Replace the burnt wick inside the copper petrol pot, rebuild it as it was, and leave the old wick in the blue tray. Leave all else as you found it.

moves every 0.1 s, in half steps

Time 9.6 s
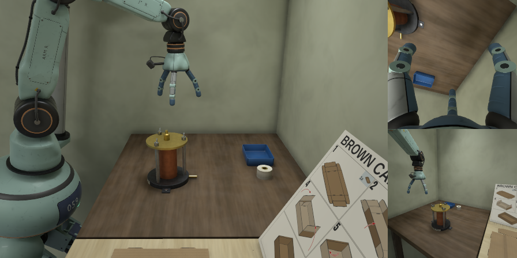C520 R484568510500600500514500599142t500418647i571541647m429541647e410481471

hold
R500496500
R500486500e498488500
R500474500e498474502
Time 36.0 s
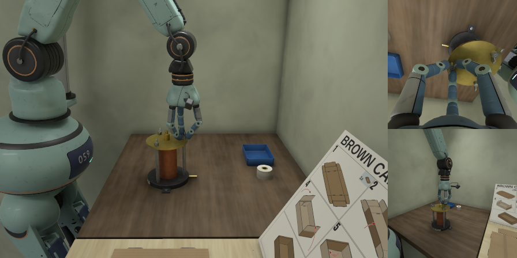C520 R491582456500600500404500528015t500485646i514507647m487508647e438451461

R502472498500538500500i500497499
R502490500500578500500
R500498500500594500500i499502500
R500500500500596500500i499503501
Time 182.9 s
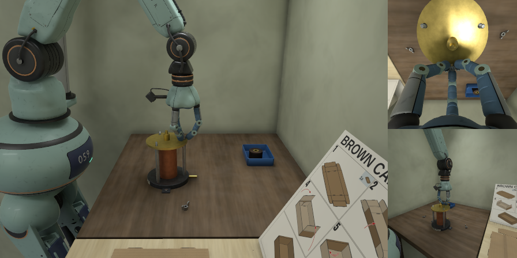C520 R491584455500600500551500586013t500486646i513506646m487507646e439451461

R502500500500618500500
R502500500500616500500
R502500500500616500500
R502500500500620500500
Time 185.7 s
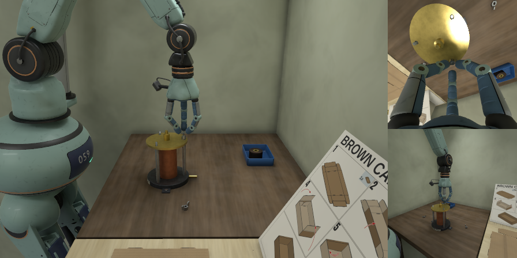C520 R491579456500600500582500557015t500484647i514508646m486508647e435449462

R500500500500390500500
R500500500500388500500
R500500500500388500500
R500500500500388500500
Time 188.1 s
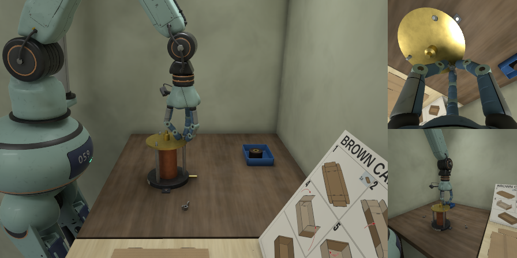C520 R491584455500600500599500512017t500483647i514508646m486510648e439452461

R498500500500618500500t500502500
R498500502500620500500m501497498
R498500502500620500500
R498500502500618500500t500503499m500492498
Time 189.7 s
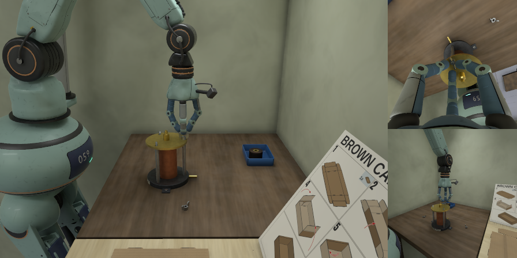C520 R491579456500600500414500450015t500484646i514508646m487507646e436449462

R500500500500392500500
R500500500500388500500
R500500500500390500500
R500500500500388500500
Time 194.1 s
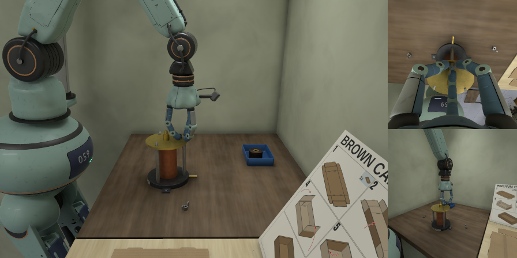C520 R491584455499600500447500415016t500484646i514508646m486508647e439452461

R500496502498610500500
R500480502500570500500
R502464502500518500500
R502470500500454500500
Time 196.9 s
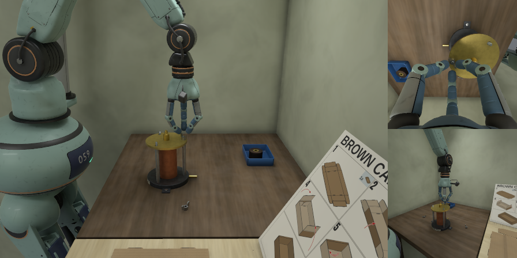C520 R491579455500600500410500544015t500484646i514508646m486507646e436449462

R500500500500476500500
hold
hold
R500512500500504500500
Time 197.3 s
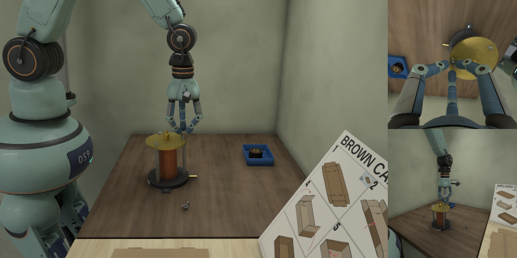C520 R491579455500600500408500539015t500484646i514508646m486507646e436449462

R500524500500508500500
R500524500
R500520500500510500500
R498512500500550500500
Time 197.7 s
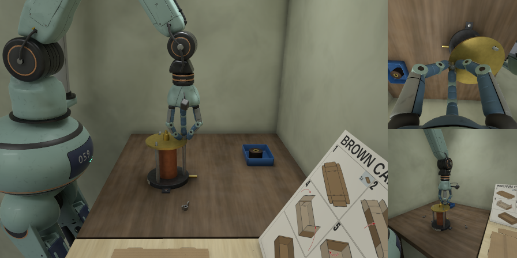C520 R491584456500600500413500549016t500484646i514508646m486507646e439451461

R500504500500594500500t500500501
R498502500500612500500
R498502500500616500500
R498500500500616500500
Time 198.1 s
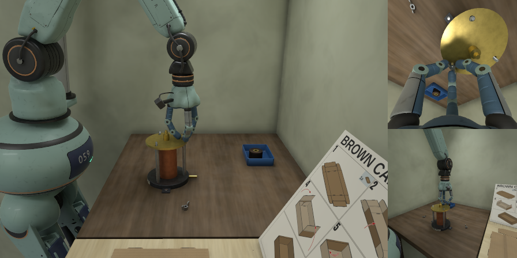C520 R491584456500600500479500598016t500484647i514508646m486507646e439451461

R500500500500616502500
R500500500500618502500
R500500500500616500500
R498500500500618500500t500501499
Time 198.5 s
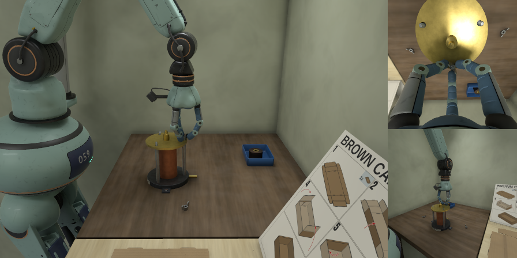C520 R491584455500600500562500578016t500484647i514508646m486507646e439452461

R498500502500620500500
R500500502500618500500
R500500502500618500500
R500500500500620500500
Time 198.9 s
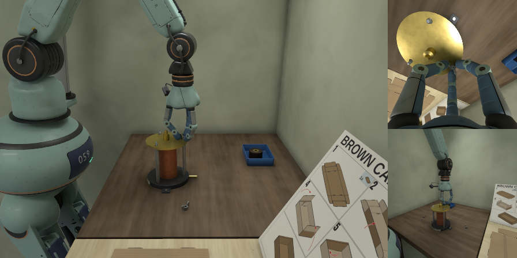C520 R491584455500600500600500500016t500484647i514508646m486507646e439452461

R500500500500618500500
R502500502500616500500
R502500502500618500500
R502500500500618500500t500501500
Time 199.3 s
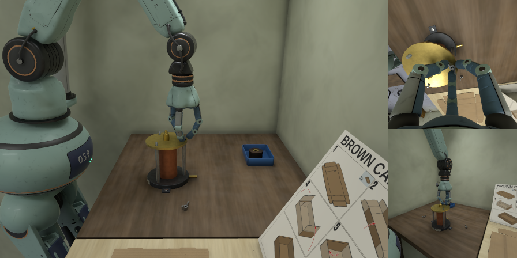C520 R491584455500600500563500422016t500484647i514508646m486507646e439452461

R500500500500618500500
R502500500500616500500
R502500500500618500500
R502500500500618500500
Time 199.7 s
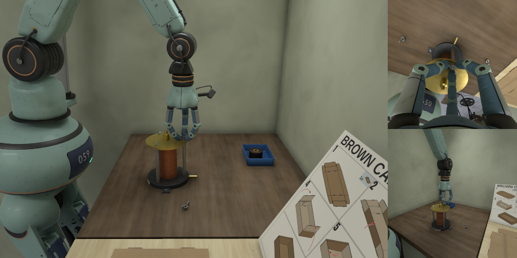C520 R491584456500600500479500402016t500484647i514508646m486507646e439452461

R500500500500616500500
R500500500500616500500
R500500498500616500500
R502500498500616502500t500501499
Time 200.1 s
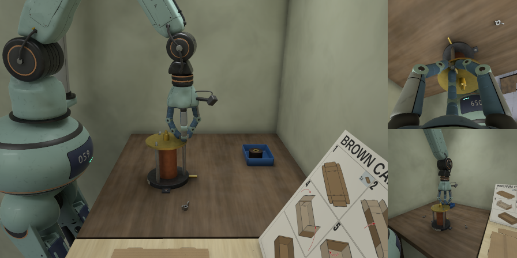C520 R491584456500600501411500454016t500484647i514508646m486507646e439451461

R502500498498608502500
R500500498498568500500t500502499
R498500498500526500500
hold
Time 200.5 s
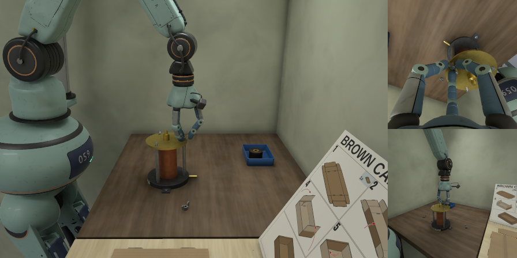C520 R491584456500600500400500495016t500484647i514508646m486507646e439452461

hold
Rt500500499i501501500m499501500
Rt500498499i503502500m497502500
Rt500497499
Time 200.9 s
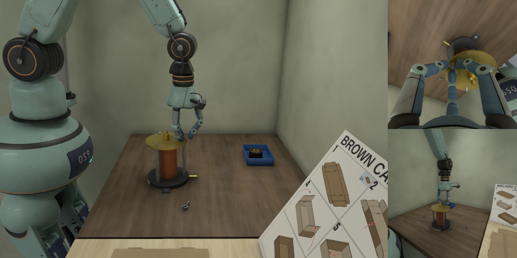C520 R491584456500600500400500495018t500483646i515509646m485508646e439452461

hold
Rt500499500
R500486500t500499500
R500466500
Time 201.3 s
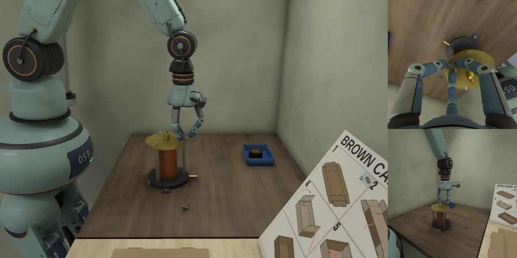C520 R491582455500600500400500494023t500480646i517510647m483509646e439451461

R495452516500486500500
R487446541500466500500t500501500
R478458572500440500500t500501501
R470480604500412500500
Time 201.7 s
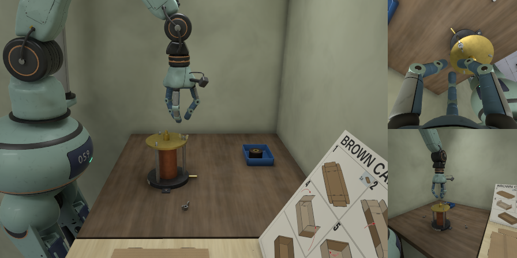C520 R487572467500600500408500461023t500480646i517510647m483509646e430446466

R466504618500396500500
R464520622502388500500
R467552606502388502500
R475586582502388502500
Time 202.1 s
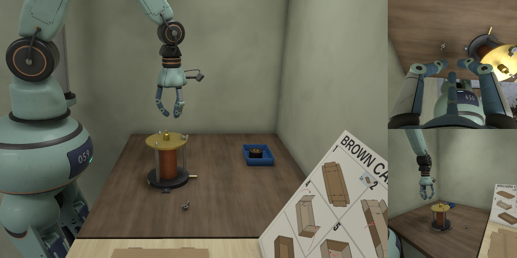C520 R481580492500600499467499405023t500481647i517510647m483509646e430446475

R483612557502388500500
R491624533502390500500
R495612518502408500500
R497588508502434500500
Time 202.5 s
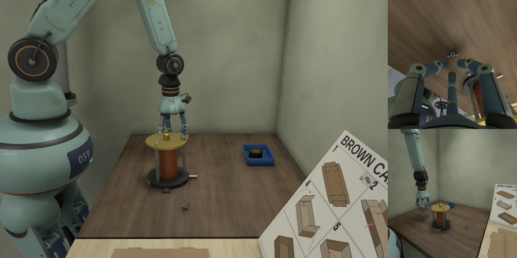C520 R479604499499600499541500409023t500481647i517510647m483509646e447459485

R498554502502462498500
R498522498502486498500
hold
R500498500500500500500
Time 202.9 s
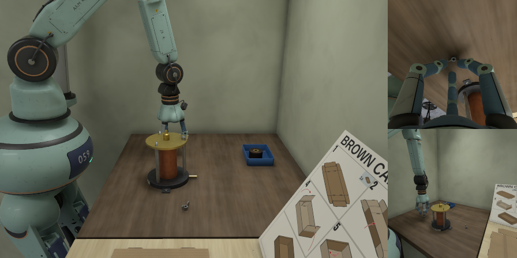C520 R478609498500600500551500414023t500481647i517510647m483509646e452464487

hold
hold
hold
R504524500
R506546500
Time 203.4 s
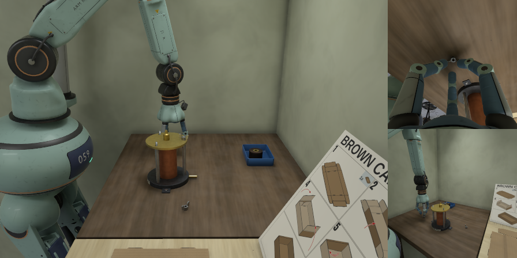C520 R479609499500600500551500414023t500481647i517510647m483509646e453466487

R506542500
R502526500
R500514500
hold
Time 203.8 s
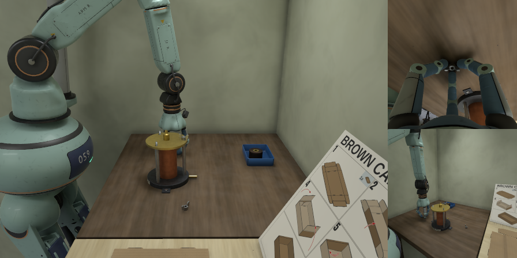C520 R480617499500600500551500414022t500481646i517510646m483509646e457471489

R500504500
Rt500499500
Rt500504500i497497500m504498500
hold
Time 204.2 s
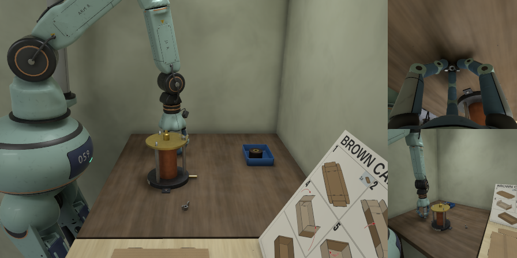C520 R480617499500600500551500414022t500481646i516510646m483509646e457471488

Ri496498500
Rt500504500i496498500m504498500
Rt500503499i497498499m503498499
Ri497498498m503498498
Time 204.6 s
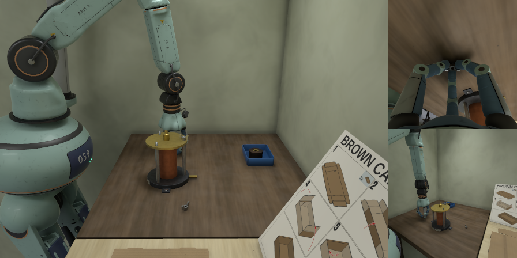C520 R480617499500600500551500414013t500486646i513507646m487507646e457471489

Rt500503499i496498498m504498498
R500494500
R500482500500496500500i497500500
R500462498500478500500m504498498
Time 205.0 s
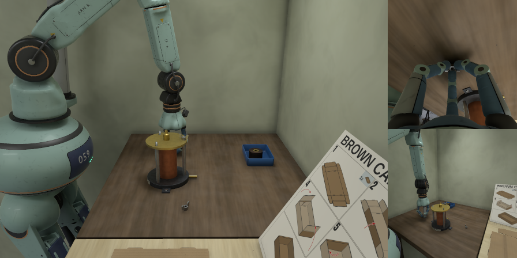C520 R480615499500600500552500414011t500487646i511506646m487507646e456469488

R500448498500456500500
R500442498500428500500
R500440498500404500500i497500498
R498442496500396500500
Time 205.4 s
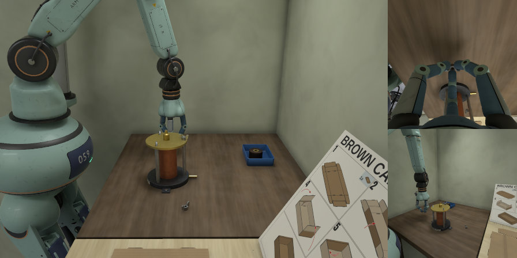C520 R480603498500600500587500451011t500487646i511506646m487507646e448460485

R498440494500392502500
R499440492500392502500
R499440490500392500500
R497444486500394500500
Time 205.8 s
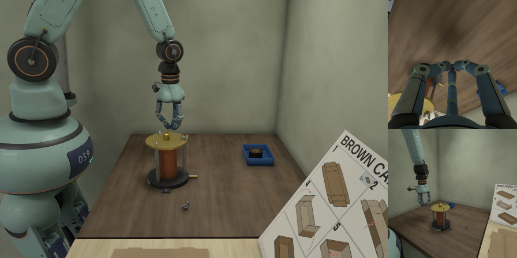C520 R479589497500600500595500530011t500487646i511506645m487507646e438452481

R497444484500392500500
R496446478500392500500
R494448471500394500500
R493456465500394500500i497501499
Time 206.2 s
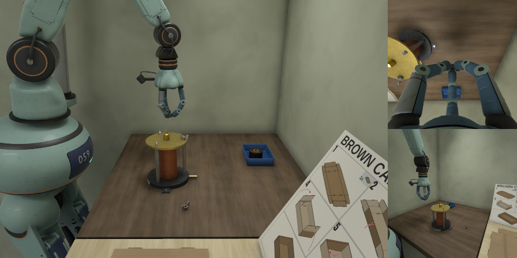C520 R478579493500600501552499585011t500487646i511506645m487507646e428445476

R491462457498392500500
R490476449498392500500
R488488445500394500500i498498499m504498499
R489494443500392500500
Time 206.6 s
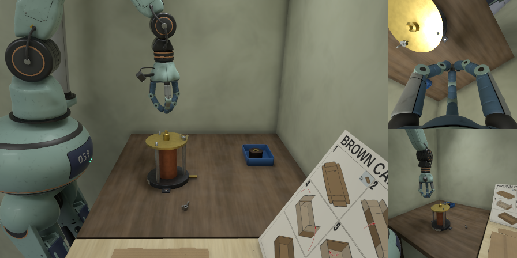C520 R476571481500600501464499593011t500487646i511507645m487507646e421442470

R489500443498392500500
R489510443498392500500i497500499
R490522449498398500500
R493534465498418500500m504498498
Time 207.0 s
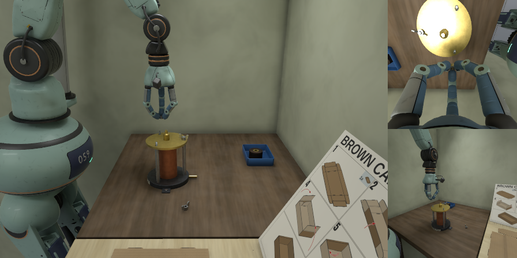C520 R473573469500600500408500540011t500487646i511506645m487507647e421442467

R495540482500442500500
R498526494500472500500
hold
hold
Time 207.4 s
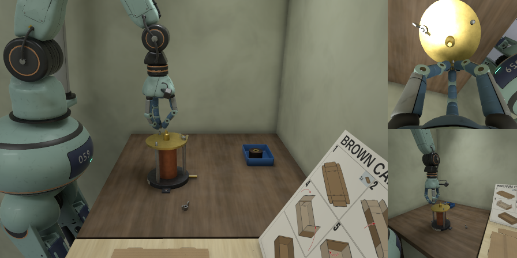C520 R473579466500600500401500514011t500487646i511506645m487507646e425444466

hold
hold
hold
hold
R500508498
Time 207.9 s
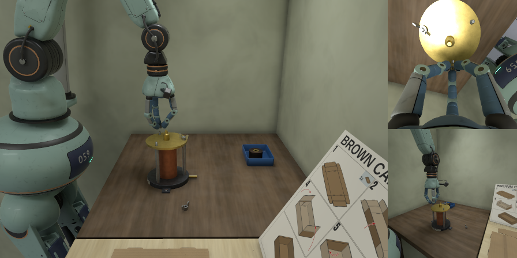C520 R472579466500600500401500514011t500487646i511506645m487507646e425443466

R500518498
R500520498
R500518498m504497498
R498510500
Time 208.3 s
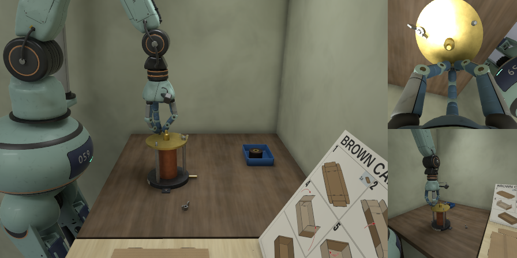C520 R473582466500600500401500514011t500487646i511506645m487507646e429445466

Ri497500499
R500500500
Rm504498498
Ri498500499m503498498
Rt500501500i499500500m501499500
Rt500499500i501501500m499501500
R500502502
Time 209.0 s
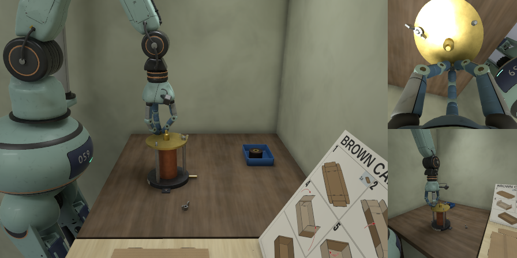C520 R472583466500600500401500514012t500487646i511506646m486507647e429445466

R500504502500508500500
R498504502500550500500
R498502502500594500500
R500500502500612500500
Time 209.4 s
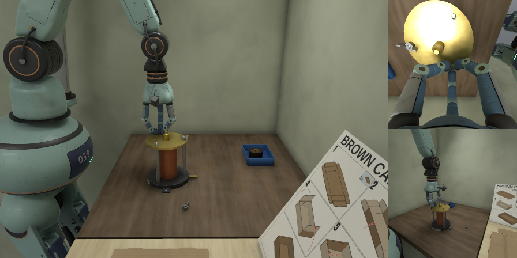C520 R472584466500600500419500558013t500486646i514505645m486508646e429446466

R500500502500616500500
R500500502500618502500i498503500
R500500500500618502500
R500500500500618500500i497504500
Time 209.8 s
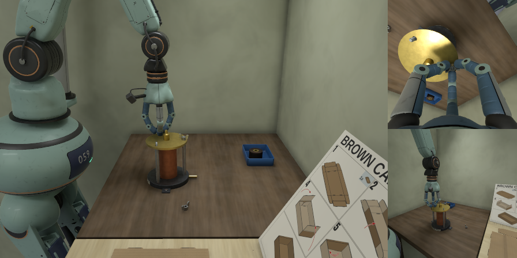C520 R472584466499600500494500600014t500486646i514505645m486508646e429446466

R502500502498620500500
R502500502500620500500i497504500
R502500500500618500500i497504500
R502500500500616500500i497504500
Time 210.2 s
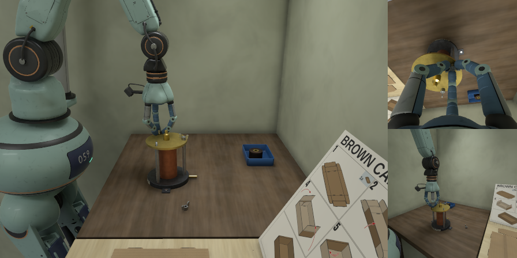C520 R472584466500600500575500566013t500486646i513506646m486508646e429445466

R502500500500618500500
R502500500500618500500
R504500500500618500500
R504500498500616500500i497503499
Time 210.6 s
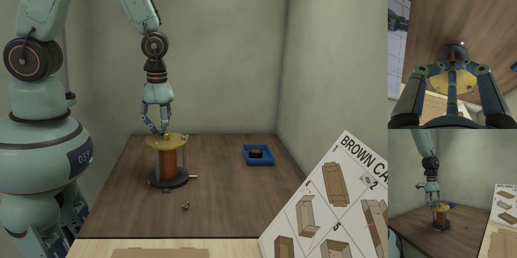C520 R472584467500600500598500483013t500486646i513506646m486508646e429445466

R502500498500618500500
R502500498500618500500
R500500498500618500500i496503500
R500500498500618500500
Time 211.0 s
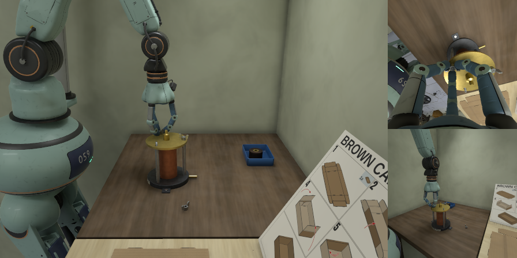C520 R472584467500600500557500418013t500486646i513507645m486508646e429446466

R500500498500616500500
R500500498500618502500
R498496498500610502500i497503499
R498480498498568500500
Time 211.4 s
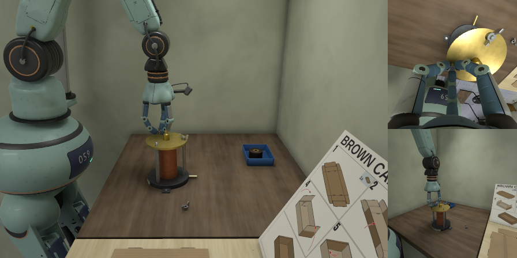C520 R472583466500600500469500405013t500486646i512507646m486508646e429445466

R498464498498518500500
R496472500500456500500
R498490500500410500500
R502500500500390500500t500499500i501499500
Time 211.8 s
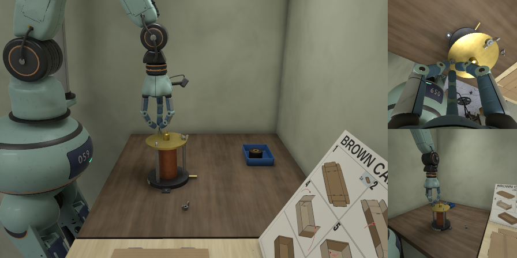C520 R472579466500600500509500400013t500486646i510510645m486508646e424443466

R502500500500390500500i503498501
R500500500500388500500i504498501
R500500500500388500500t500499500
R500500500500388500500
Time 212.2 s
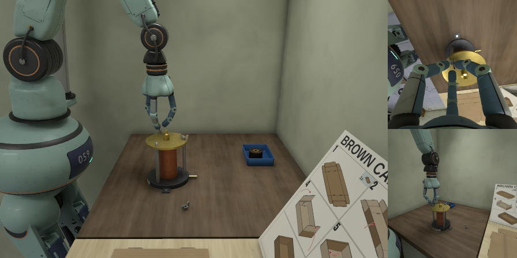C520 R472579466500600500574500433014t500485646i513507646m486508646e424443466

R500500500500390500500
R500500500500388502500
R500500500500388502500
R500500500502390500500
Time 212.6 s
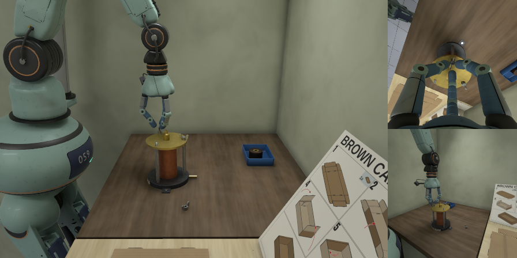C520 R472578466500600500598500522015t500484646i513507646m486508646e424443466

R500500500502388500500
R500500500500388500500
R500500500500388500500
R500500500500390500500
